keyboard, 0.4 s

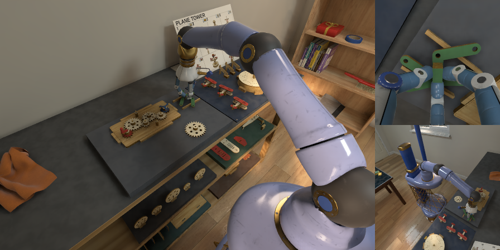R -2 548 737, -1 100 0, -65 0 -76, 10, tips 0 -14 146, 11 8 146, -10 6 145. Base. Camera 606, 0 71 71, 100 0 0

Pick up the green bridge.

> r5 x10 thumb 0 1 -1 index 0 -2 0 middle -2 1 1
